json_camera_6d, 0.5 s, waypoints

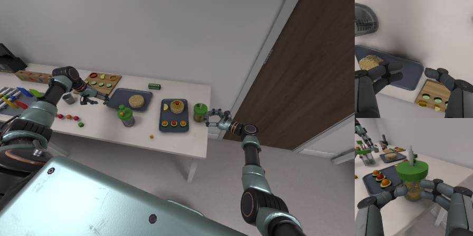R 169 -17 775, -70 -39 59, 69 -58 44, 22, tips 0 -20 129, 12 19 130, -12 19 130. L -447 -88 805, 16 42 89, -99 8 14, 39, tips 0 29 129, 12 -28 130, -12 -28 130. Base. Head 20 53. Camera 684, 0 -60 -80
{"right": {"position": [0.169, -0.017, 0.775], "rotation": [-0.173, -0.717, -0.675, 0.689, -0.578, 0.437], "gripper": 0.022, "thumb": [0.000, -0.020, 0.129], "index": [0.012, 0.019, 0.130], "middle": [-0.012, 0.019, 0.130]}, "left": {"position": [-0.447, -0.088, 0.805], "rotation": [0.016, 0.905, -0.425, -0.987, 0.082, 0.136], "gripper": 0.039, "thumb": [0.000, 0.029, 0.129], "index": [0.012, -0.028, 0.130], "middle": [-0.012, -0.028, 0.130]}, "base": [0.000, 0.000, 0.000], "head": [0.350, 0.923]}

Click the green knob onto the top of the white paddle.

{"right": {"position": [0.169, -0.017, 0.775], "rotation": [-0.172, -0.717, -0.676, 0.690, -0.577, 0.437], "gripper": 0.021, "thumb": [0.000, -0.020, 0.129], "index": [0.012, 0.019, 0.130], "middle": [-0.012, 0.019, 0.130]}, "left": {"position": [-0.577, 0.001, 0.763], "rotation": [0.250, 0.777, -0.577, -0.968, 0.199, -0.152], "gripper": 0.041, "thumb": [0.000, 0.030, 0.129], "index": [0.012, -0.028, 0.130], "middle": [-0.012, -0.028, 0.130]}, "base": [0.000, 0.000, 0.000], "head": [0.351, 0.923]}
